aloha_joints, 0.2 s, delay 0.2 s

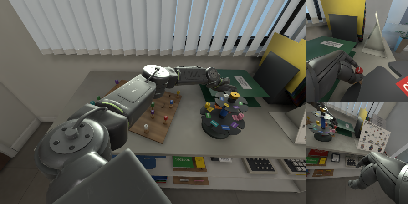R joints 81 93 -75 126 94 -55 24, 423 -300 203, -7 26 -96, 97 25 0, 26, tips 13 13 104, 13 66 106, 5 37 62, -8 34 56, -18 33 50. L joints 80 30 -96 47 139 -36 -3, 707 132 107, -9 -70 -71, -99 12 0, 8, tips 12 -25 105, 13 -54 106, 5 -37 56, -8 -35 50, -18 -34 45. Torso joints 641. Base. Head 49 45. Camera 107 61 554, 46 54 -70, 76 -65 0
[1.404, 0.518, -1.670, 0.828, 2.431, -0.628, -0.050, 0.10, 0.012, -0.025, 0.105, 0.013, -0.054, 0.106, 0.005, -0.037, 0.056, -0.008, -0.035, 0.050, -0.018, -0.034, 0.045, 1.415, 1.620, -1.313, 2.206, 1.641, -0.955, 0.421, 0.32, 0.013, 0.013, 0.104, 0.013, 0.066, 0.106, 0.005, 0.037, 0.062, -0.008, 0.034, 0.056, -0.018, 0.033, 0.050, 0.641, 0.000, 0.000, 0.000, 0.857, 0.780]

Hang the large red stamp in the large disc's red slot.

[1.429, 0.620, -1.718, 1.032, 2.389, -0.543, 0.042, 0.00, 0.014, -0.033, 0.103, 0.014, -0.046, 0.104, 0.005, -0.037, 0.056, -0.008, -0.035, 0.050, -0.018, -0.034, 0.045, 1.416, 1.621, -1.313, 2.207, 1.641, -0.955, 0.421, 0.32, 0.013, 0.013, 0.104, 0.013, 0.066, 0.106, 0.005, 0.037, 0.062, -0.008, 0.034, 0.055, -0.018, 0.033, 0.050, 0.641, 0.000, 0.000, 0.000, 0.855, 0.780]
